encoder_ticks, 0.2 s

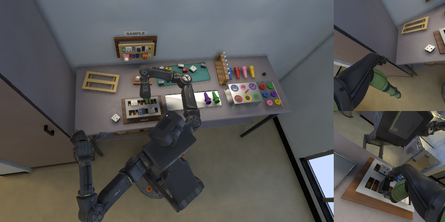R joints 90 35 -79 86 129 -106 -84, 403 -142 101, -6 -6 -100, -82 57 2, 38, tips 14 21 124, 24 74 125, 5 73 125, -10 42 56, -22 41 51. L joints 34 116 11 118 117 -84 30, 303 358 305, 0 0 -100, -100 0 0, 96, tips 15 12 123, 21 -106 124, 4 -106 125, -13 -107 122, -28 -104 102. Torso joints 330. Base. Camera -131 301 1377, 26 -35 -90, -63 -77 11
3077,2452,1152,3025,3511,846,1092,38,14,21,124,24,74,125,5,73,125,-10,42,56,-22,41,51,2434,3373,2175,3388,3378,1090,2387,96,15,12,123,21,-106,124,4,-106,125,-13,-107,122,-28,-104,102,330,0,0,2048

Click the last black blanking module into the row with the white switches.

3076,2449,1150,3023,3508,846,1096,23,20,64,105,21,48,117,5,51,116,-11,42,56,-21,41,52,2434,3374,2175,3388,3378,1090,2387,96,15,12,123,21,-106,124,4,-106,125,-13,-107,122,-28,-104,102,330,0,0,2048
